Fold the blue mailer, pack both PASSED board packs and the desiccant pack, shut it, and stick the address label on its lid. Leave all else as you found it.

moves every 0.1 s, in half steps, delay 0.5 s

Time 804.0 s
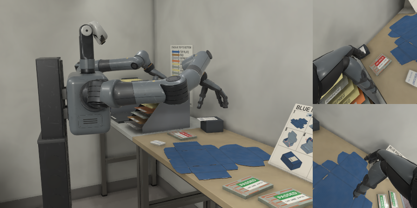C510 R562572635500600500597500523096t517487622i529606624m506607625r482607621e515541544 L503568723500600500403499477096t517513622i529394623m506393625r482393621e392535739

hold
R500496500 L500496500
R500486500e500486500 L500486500e500486500
R500472500e500470500 L500470500e500470500
R498458500e500460500 L500458500e500460500
R498450498e500456500 L498450498e502458500
R500450500e500456500 L498452498e502458500
R502452500e500456500 L500454500e500458500
R500462500e500460500 L500462502e500460500
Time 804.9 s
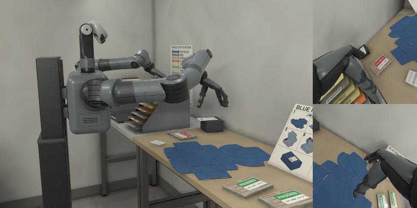C510 R562570635500600500597500523096t517487622i529606624m506607625r482607621e515540544 L503565723500600499403499477096t517513622i529394623m506393625r482393621e392534739

R500460500e500458500 L500458500e500458500
R500460500e500460500 L500458500e500458500
R500458500e500460500 L500460500e500460500
R500462500e500462500 L500464500e500462500
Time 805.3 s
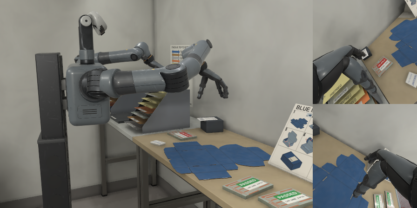C510 R562560635500600500597500523096t517487622i529606624m506607625r482607621e515530545 L503555723500600500403500477096t517513622i529394623m506393625r482393621e392525739

R500464500e500462498 L500464500e500462500
R500462500e500460498 L500460500e500460500
R498460498e500460498 L500460500e500460500
R498466498e500464498 L498466498e498460500
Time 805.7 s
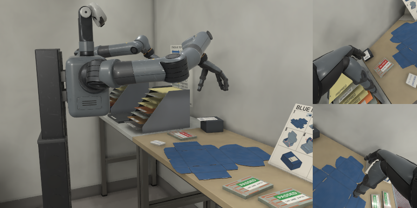C510 R562551635500600500597500523096t517487622i529606624m506607625r482607621e515521545 L503546723500600500403500477096t517513622i529394623m506393625r482393621e392516739

R500476500e500470498 L498476498e496466500
hold
hold
hold
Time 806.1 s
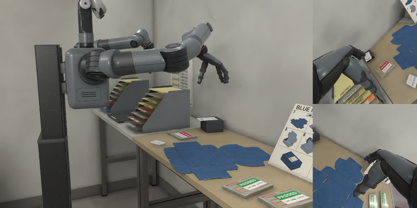C510 R562542635500600500597500523096t517487622i529606624m506607625r482607621e515512545 L503537724500600500403499477096t517513622i529394623m506393625r482393621e392507739

hold
L500498500
hold
B500500505
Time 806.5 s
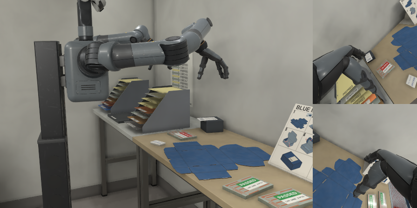C510 R562538635500600500597500523096t517487622i529606623m506607625r482607621e515506544 L503533723500600500403500477096t517513622i529394623m506393625r482393621e392500739

B499500514
B498500524
B498500533
R496498504 L496500504 B497500541
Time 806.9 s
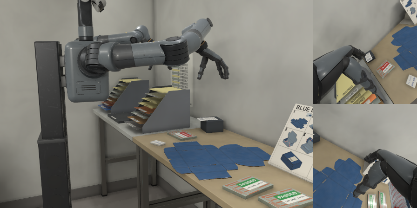C510 R562538635500600500597500523096t517487622i529606623m506607625r482607621e515507544 L503533723500600500403499477096t517513622i529394623m506393625r482393621e392501739

B497500549
B496500556
L498498500 B496500562
B495500568
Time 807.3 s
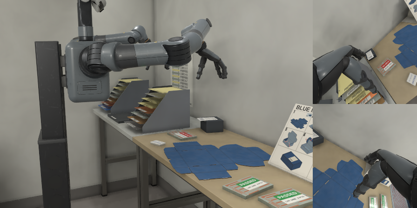C510 R561538642500600500596500528096t517487622i529606624m506607625r482607621e517507548 L498533727499600500404499472096t517513622i529394623m506393625r482393621e387501739

R498498502 B495500572
L496500500 B495500576
B494500580
B494500583
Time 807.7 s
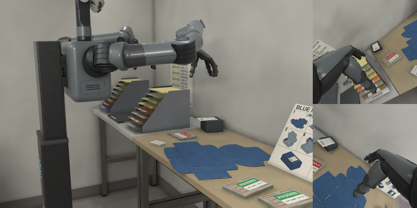C510 R553538664500600500591500542096t517487622i529606623m506607625r482607621e524507563 L478533739500600499409499458096t517513622i529394623m506393625r482393621e368501734

B494500582
B495500582
B494499581
B494499580
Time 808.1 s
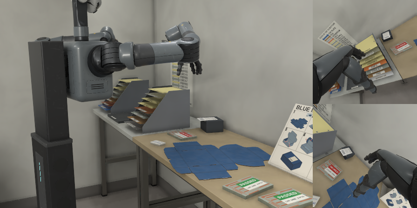C510 R536538694500600500579500561096t517487622i529606624m506607625r482607621e530507588 L446533750500600499421499439096t517513622i529394623m506393625r482393621e342501721

B495500576
B495500572
B495500567
B496500560
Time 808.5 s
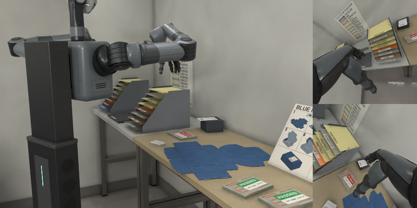C510 R510538721500600500562500578096t517487622i529606623m506607625r482607621e530507617 L409533753500600499438500421096t517513622i529394623m506393625r482393621e315501700

R502500498 B496500553
B497500545
L504498500 B497500538
B498500530
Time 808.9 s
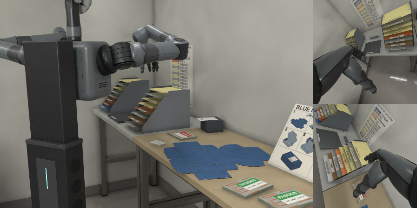C510 R481538740500600500543500590096t517487622i529606624m506607625r482607621e524507644 L375533749500600499458499409096t517513622i529394623m506393625r482393621e295501674

R504500500 B498500521
R504500498 L502500500 B499500511
R504500498 L504500502 B498500503
B490500500
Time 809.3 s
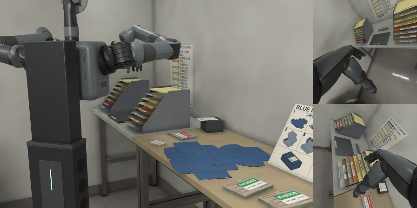C510 R460538749500600500528500596096t517487622i529606623m506607625r482607621e516507661 L354533741500600499472500404096t517513622i529394623m506393625r482393621e285501654

B477500501
B464500503
B454500505
L495494484 B445499506
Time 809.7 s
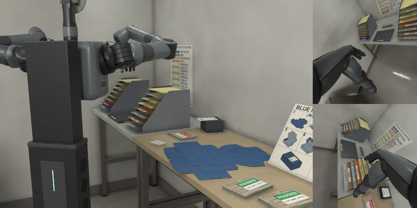C510 R452538751500600500523500597096t517487622i529606624m506607625r482607621e512507668 L346533738500600499477500403096t517513622i529394623m506393625r482393621e282501645

B440499506
B438499505
B440500503
B443500503
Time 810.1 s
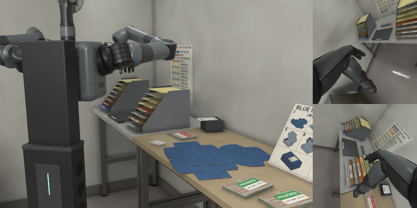C510 R450539741500600499523501597096t517487622i529606623m506607625r482607621e510507659 L344534728500600499477499403096t517513622i529394623m506393625r482393621e280501637

B451500503
B461500504
B472500503
B486500501
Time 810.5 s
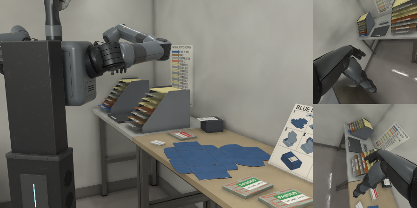C510 R441538715500600500521500598096t517487622i529606623m506607625r482607621e503507637 L336533700500600500479500402096t517513622i529394623m506393625r482393621e274501610

B497500497
B502500490
B502500480
L502498500 B502500469
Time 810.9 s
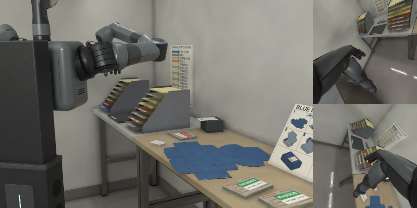C510 R436537695500600500520500598096t517487622i529606623m506607625r482607621e498507616 L331533679500600500480500402096t517513622i529394623m506393625r482393621e270501587

R502496492 L504496494 B503500460
R504498494 B503500453
B504499446
R504502504 B504499440
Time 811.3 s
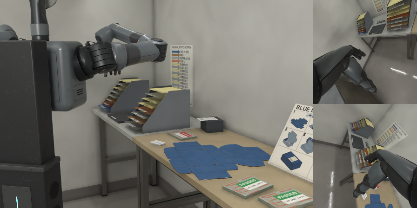C510 R437539694500600500521500598096t517487622i529606623m506607625r482607621e498507612 L332534680500600499479499402096t517513622i529394623m506393625r482393621e269501585

B505499434
L502500500 B505499429
B506499425
R502500496 L502498498 B506499422
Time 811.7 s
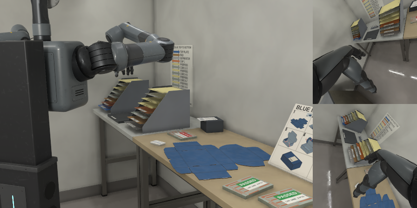C510 R456538687500600500533500594096t517487622i529606623m506607625r482607621e505507601 L349533686500600500467500406096t517513622i529394623m506393625r482393621e274501599

B506499420
B506499419
B506499419
B506499421
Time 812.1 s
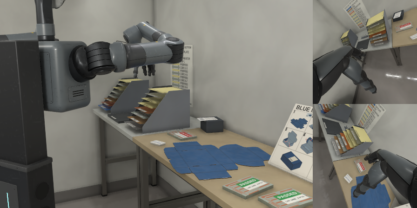C510 R484538674500600500552500585096t517487622i529606623m506607625r482607621e514507580 L379533694500600499448499414096t517513622i529394623m506393625r482393621e287500623

B505499423
B505499427
B505499431
R498498500 B505499437
